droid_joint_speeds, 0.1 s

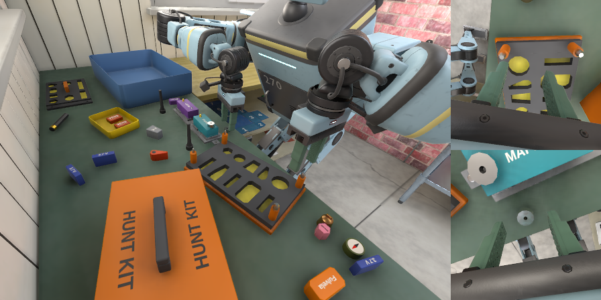R joints 129 15 -96 123 93 -83 -62, 343 -12 38, 0 -1 -100, -19 -98 1, 55. L joints 117 72 -65 130 102 -107 -31, 384 323 136, 0 0 -100, 100 0 0, 45. Torso joints 318. Base. Camera 726 499 419, -47 -63 -62, -83 55 7

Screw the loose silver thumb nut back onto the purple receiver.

[-0.05, -0.01, -0.05, -0.01, -0.07, 0.02, -0.02, 0.50, 0.00, 0.00, 0.00, 0.00, 0.00, 0.00, 0.00, 0.59, 0.000, 0.000, 0.000, 0.00]
